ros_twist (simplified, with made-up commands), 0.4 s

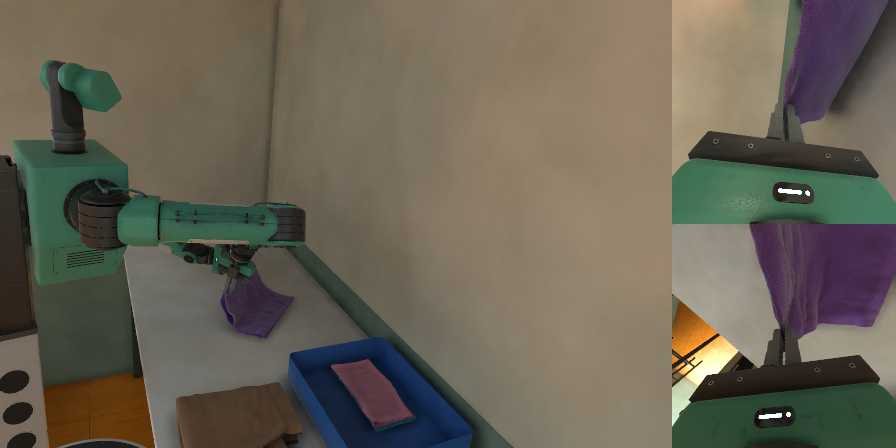R 486 -27 129, -20 20 -96, 67 -69 -28, 5. L 643 150 124, 69 -72 -8, -6 5 -100, 4. Base. Camera -173 -1333 889, 61 73 -32, 79 -61 11

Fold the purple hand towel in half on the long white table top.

right_twist: {linear: {x: -0.059, y: 0.062, z: -0.093}, angular: {x: 0.00, y: 0.00, z: 0.00}}
right_gripper: {position: 0.000}
left_twist: {linear: {x: -0.056, y: 0.057, z: -0.062}, angular: {x: 0.00, y: 0.00, z: 0.00}}
left_gripper: {position: 0.000}
cmd_vel: {linear: {x: 0.000, y: 0.000}, angular: {z: 0.000}}
